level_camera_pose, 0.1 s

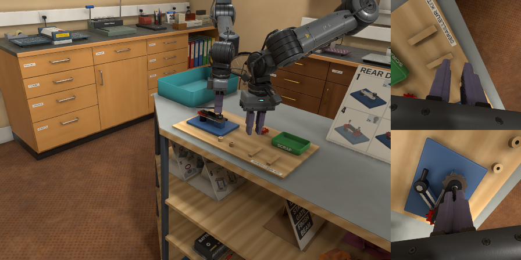R 103 449 1054, 0 100 0, -7 0 -100, 4. L 197 428 850, 0 100 0, -99 0 -15, 20. Base. Camera 1409, 2 46 89, 100 -4 0
R526612513500600500493500400004 L549607463500600500401500485020 B500500500

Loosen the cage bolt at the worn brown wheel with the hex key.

R526612513500600499511499401000 L549607462500600500402500521020
